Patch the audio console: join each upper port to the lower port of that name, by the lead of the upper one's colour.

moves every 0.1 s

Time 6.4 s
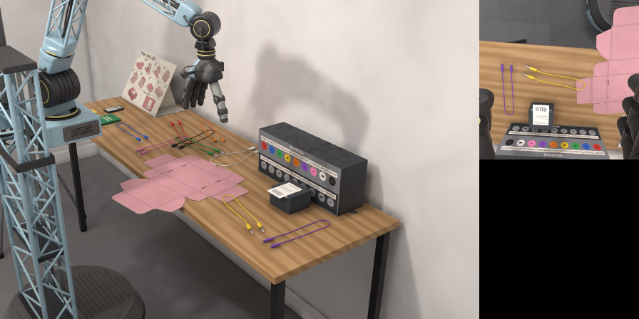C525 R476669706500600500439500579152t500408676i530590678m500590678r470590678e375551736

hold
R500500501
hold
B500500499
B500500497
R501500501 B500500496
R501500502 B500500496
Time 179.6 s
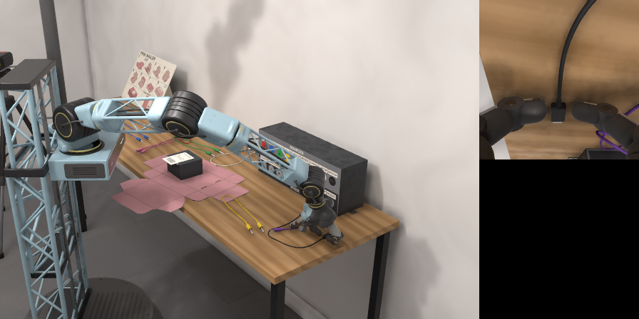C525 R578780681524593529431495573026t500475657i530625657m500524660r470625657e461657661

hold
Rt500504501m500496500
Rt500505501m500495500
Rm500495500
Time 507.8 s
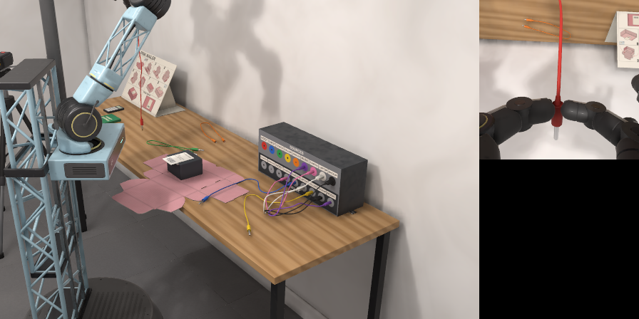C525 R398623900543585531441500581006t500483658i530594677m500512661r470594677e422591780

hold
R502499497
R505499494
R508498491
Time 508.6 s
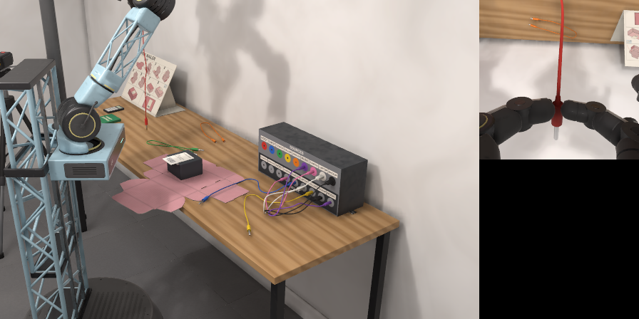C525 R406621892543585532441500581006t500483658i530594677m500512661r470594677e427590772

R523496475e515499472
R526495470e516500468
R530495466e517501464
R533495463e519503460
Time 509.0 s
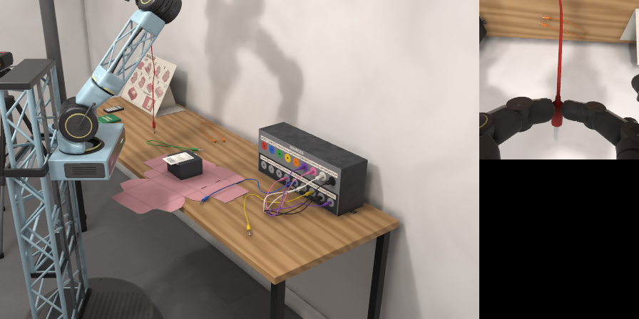C525 R417620879543584532441500581006t500483658i530594677m500512661r470594677e434590758

R535494461t500507496i500501499m500490494e520505459
R537494459t500508495m500488493e520507457
R538495457t500509495m500486492e519509457
R538494457t500510494m500485491e518511458
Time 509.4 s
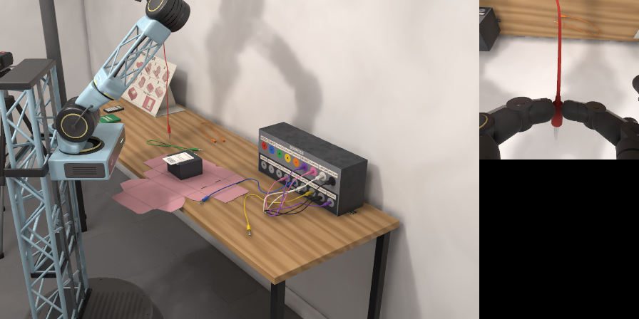C525 R432617862543584532441500581006t500483658i530595676m500512661r470594677e443593740

R537494458t500511493m500483489e516512459
R537495458m500482489e515514459
R537496457e514515460
R536496456e512516460
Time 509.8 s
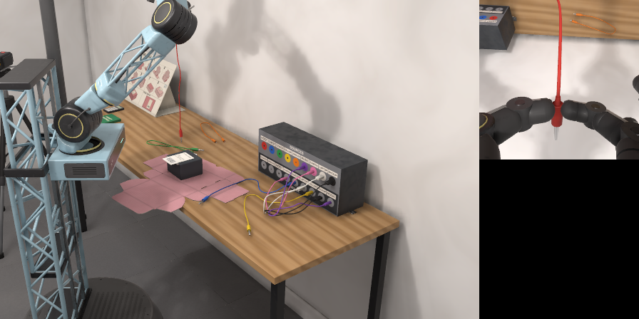C525 R447615845543584532441499581006t500483658i530595676m500512661r470594677e450599723

R535497456e511516460
R533499455e509518460
R532500454499500500500e508518460
R531501453t500510494i500499501m500484491e506520460
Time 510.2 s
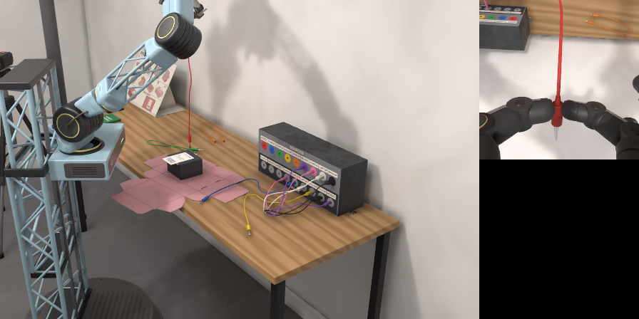C525 R461615826543585532441500580006t500483658i530595676m500512661r470594677e454607706

R530502453t500511493m500483489e505520460
R528504453m500482489e503522460
R527504452e502522460
R526506450e500524460
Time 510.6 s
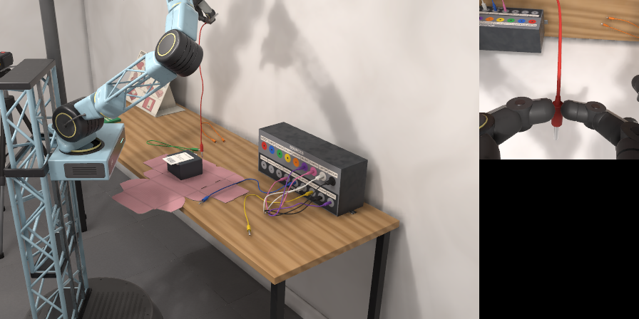C525 R473616806543584532441500580006t500483658i530594677m500512661r470594677e456616689

R526507450e499525460
R525508449e497526461
R524507449e495525462
R523508449e494526464
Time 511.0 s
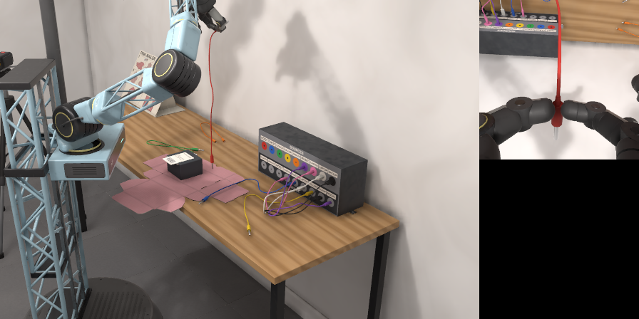C525 R482619788543584532441500580006t500483658i530594677m500512661r470594677e455627672

R524508450e493526466
R524508450e492525468
R524507449e490524469
R523507450e490524471
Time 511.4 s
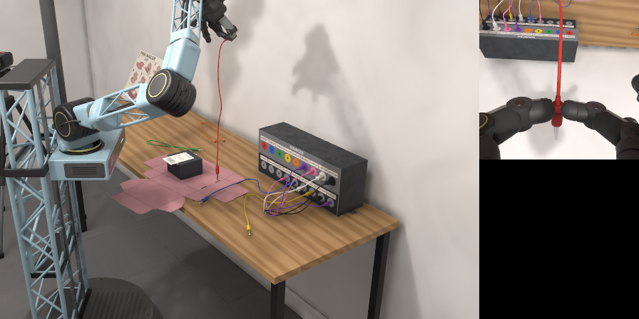C525 R492622767543584532441500580006t500483658i530594677m500512661r470594677e452639658

R523508453e483516470
R522508455e468502463
R521507454e453486460
R520506454e447479462
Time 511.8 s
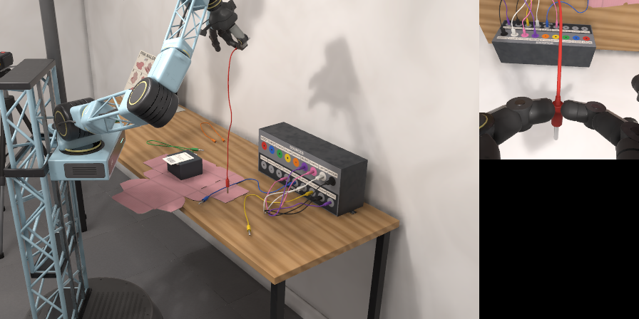C525 R502626745543585531441500581006t500483658i530594677m500512661r470594677e441641643

R520506457e446477468
R518506461e453479476
R516505465e464486483
R514504470500500500500e473490488
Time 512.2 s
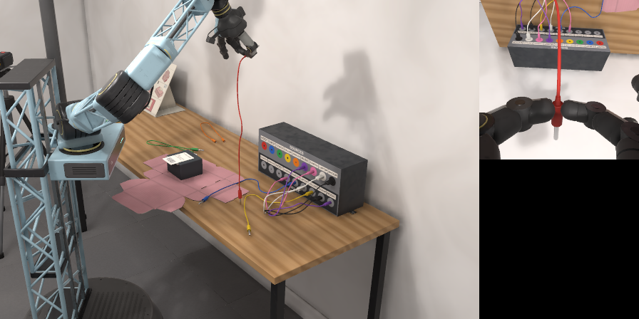C525 R509628731543585531441500581006t500483658i530594677m500512661r470594677e422633633

R513504474t500509494m500485491e481495492
R510503478t500506496m500490494r500499500
R508502482t500506497m500491495
R507502487r500501500
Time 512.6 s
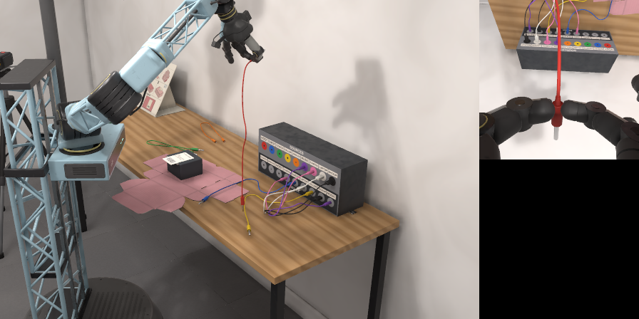C525 R514630722543585531441500581006t500483658i530594677m500512661r470593677e417633630

R504502491
R502501495
R501500498
hold
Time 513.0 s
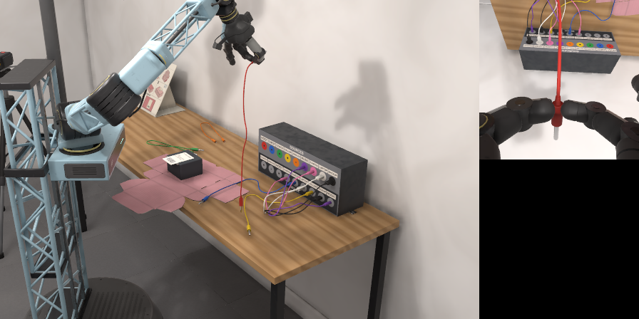C525 R515630719543585531441500581006t500483658i530594677m500512661r470595677e416634629

hold
hold
R500503500
R500507500
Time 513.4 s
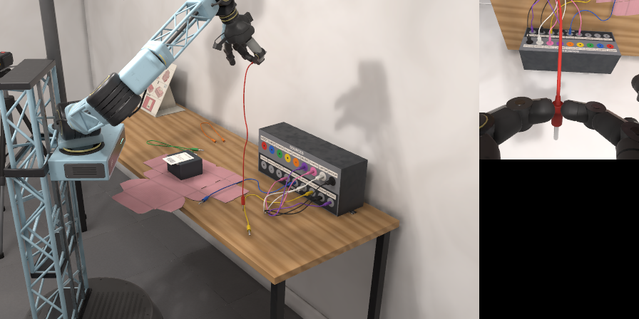C525 R515630719543585531441500581006t500483658i530594677m500512661r470595677e416634629

R499514500
R498519502e500513493
R496526505e500516492
R493532510e498516491
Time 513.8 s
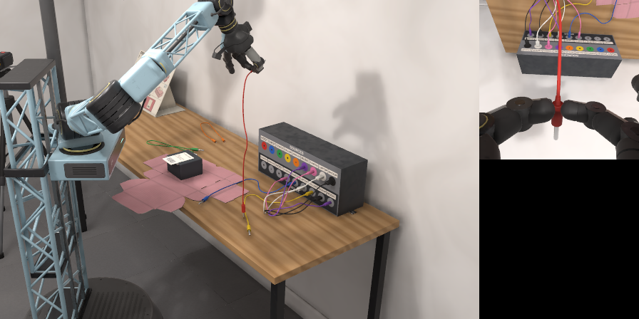C525 R514640720543585531441501581006t500483658i530594677m500512661r470595677e416638627

R488536516e497515492
R484538521t500507496i500501499m500490494e498514493
R481540526t500508495m500488493e499513494
R479539529t500509495m500486492e501510496
